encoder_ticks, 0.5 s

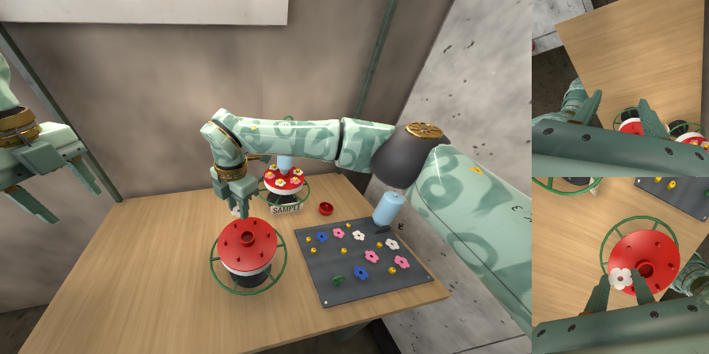R joints 105 -2 -94 76 -117 107 -94, 470 71 191, 1 -1 -100, -67 -74 0, 36. L joints 129 72 -95 119 -120 135 -109, 379 340 317, 1 0 -100, 95 -32 1, 60. Torso joints 320. Base. Head 0 38. Camera 160 1 540, 79 0 -61, 0 -100 0
3240,2026,981,2913,715,3267,977,36,3516,2864,964,3397,684,3579,805,60,320,0,0,2048,2048,2479

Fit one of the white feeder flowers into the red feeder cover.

3213,2009,988,2895,684,3268,967,26,3515,2865,964,3397,684,3578,806,60,320,0,0,2048,2046,2479
